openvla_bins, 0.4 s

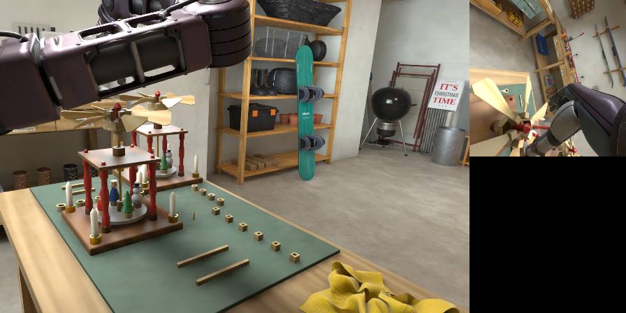R -284 -159 778, 9 78 62, -93 -16 33, 58, tips 12 -8 104, 12 87 104, 6 37 62, -8 33 56, -18 33 50. Base. Camera 422, 6 -96 -26

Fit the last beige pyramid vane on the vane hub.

85 116 86 128 128 128 190 128 128 128 128 128 128 128 128 128 128 128 128 128 128 128 128 128 128
